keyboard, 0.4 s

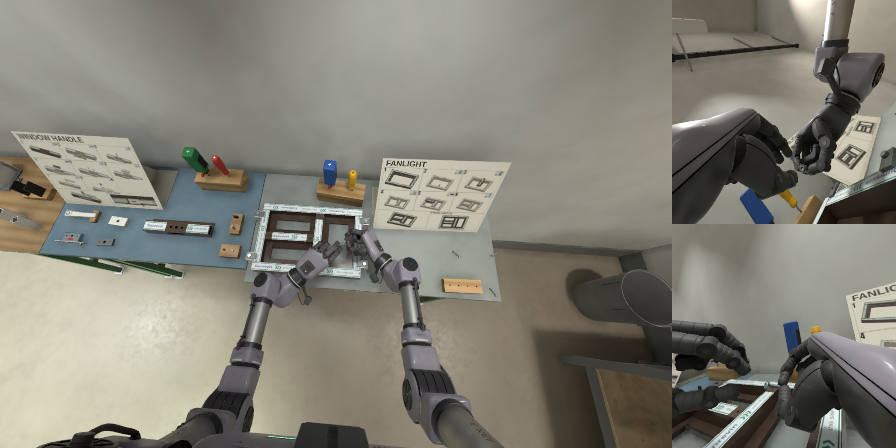R 32 824 263, -82 50 28, 2 -45 89, 0, tips 15 38 108, 21 50 110, 5 44 64, -12 42 58, -28 39 52. L -5 790 219, 54 46 71, -53 84 -15, 18, tips 15 -31 124, 22 -64 125, 5 -64 125, -11 -40 66, -27 -37 60. Base. Camera 944, 0 93 36, 100 0 0

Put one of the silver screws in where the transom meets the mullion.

R> r1 B 14 -69 2.8
